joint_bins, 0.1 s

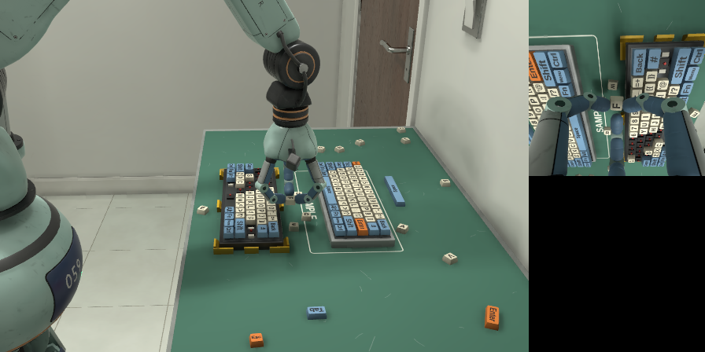R joints -17 35 109 -3 32 -129, 454 142 59, 1 0 -100, -85 52 -1, 18, tips 0 -19 133, 15 9 133, -13 8 132. Torso joints 318. Base. Camera 379 -752 540, 3 90 -43, 100 -4 0

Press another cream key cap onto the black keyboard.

116 128 131 125 126 139 28 128 128 128 128 128 128 128 128 128 128 128 128 128
